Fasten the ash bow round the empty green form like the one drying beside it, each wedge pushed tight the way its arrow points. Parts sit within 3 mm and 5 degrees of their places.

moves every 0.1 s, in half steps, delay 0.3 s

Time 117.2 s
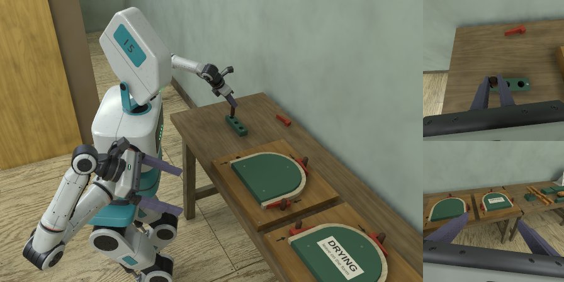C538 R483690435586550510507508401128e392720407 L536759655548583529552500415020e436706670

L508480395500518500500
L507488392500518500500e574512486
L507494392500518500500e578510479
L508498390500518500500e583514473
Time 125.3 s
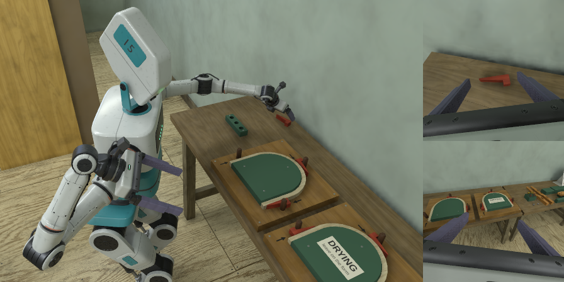C538 R483690435586550510507508401128e392720407 L601775659545576548573500432122e496722638

L509532509500498500500
L507532508
L506528506
L505520507
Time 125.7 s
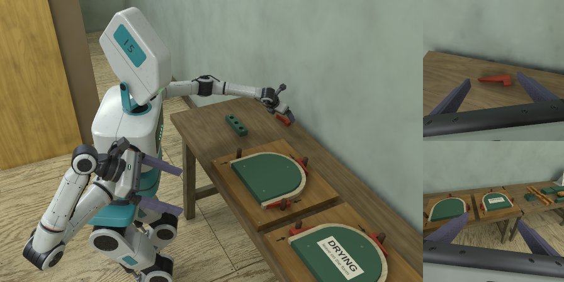C538 R483690435586550510507508401128e392720407 L601779660545576548573500432122e497723636

L505514503500500500460
L502508501500500500460
L502504501500500500460
hold
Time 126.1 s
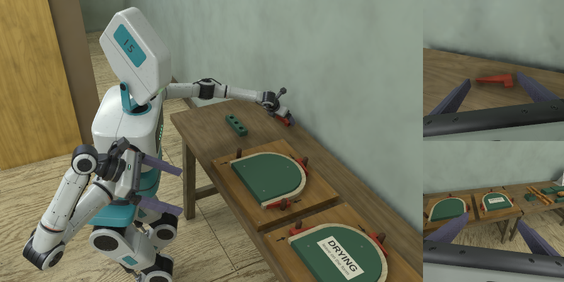C538 R483690435586550510507508401128e392720407 L603785662544576548574500432122e498725633

hold
L500500500500500500460
L500500500500500500490
L500500500500500500490
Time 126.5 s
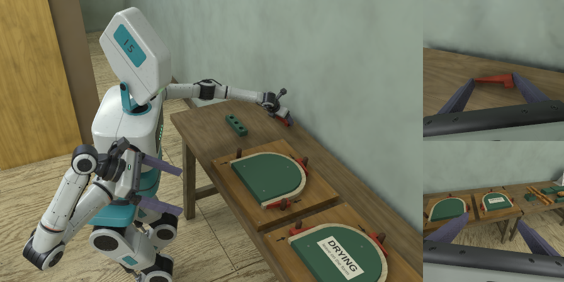C538 R483690435586550510507508401128e392720407 L603786662544576548574500432092e499725631

L500500500500500500490
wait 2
L497490496500502500500
L495480493500506500500
L489468487500512500500
L483458477500520500500
L474454465500528500500
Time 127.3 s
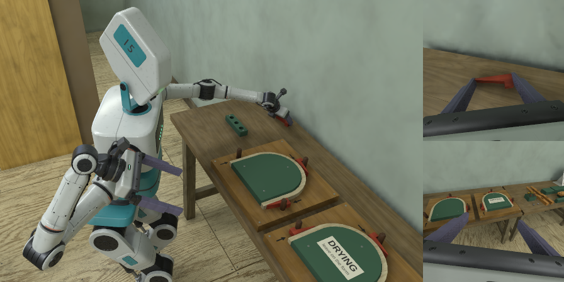C538 R483690435586550510507508401128e392720407 L603785662544576548573500432092e498725632

L464456453500534500500
L458464444500538500500
L453470440499538502500
L451474436499538502500
